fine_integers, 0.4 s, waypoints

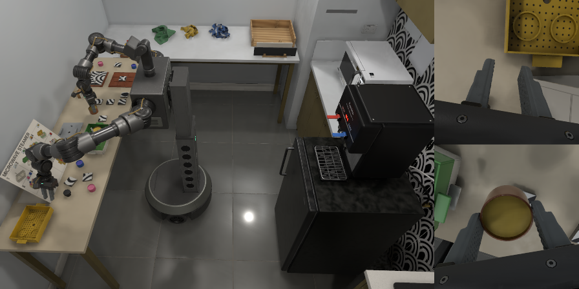R 518 -115 141, 4 3 -100, 57 -82 0, 57. L 580 561 105, 9 37 -93, 97 -22 0, 30. Base. Camera -335 1405 1522, 0 -65 -76, -100 0 0
51772,-11529,14110,-29829,-9395,-795,5719,57955,56081,10486,-22422,-17878,-4427,2957,0,0,0

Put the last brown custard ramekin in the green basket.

51810,-11502,14134,-29830,-9395,-791,5241,57936,56109,10485,-22440,-17858,-4426,2958,3661,97,574
